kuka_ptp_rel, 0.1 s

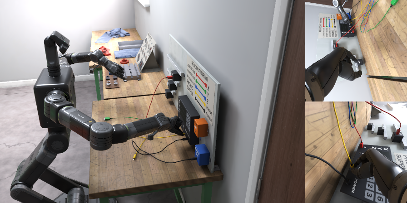R joints 82 53 -88 80 116 -31 -98, 637 -243 71, 73 0 -68, 0 100 0, 0, tips 19 37 124, 16 55 125, 6 45 62, -10 43 56, -22 42 51. L joints 105 102 -88 139 86 -47 -43, 371 327 195, 67 24 -71, -35 94 0, 19, tips 15 -23 125, 15 -70 126, 7 -44 74, -10 -40 66, -22 -39 59. Torso joints 292. Base. Camera 291 -1503 908, 14 89 -44, 99 -17 -3

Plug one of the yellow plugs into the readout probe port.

R: PTP_REL {A1 0.86, A2 0.33, A3 -1.56, A4 0.58, A5 0.85, A6 0.83, A7 -0.23}
L: PTP_REL {A1 0.02, A2 0.14, A3 0.02, A4 0.11, A5 0.05, A6 0.00, A7 -0.05}
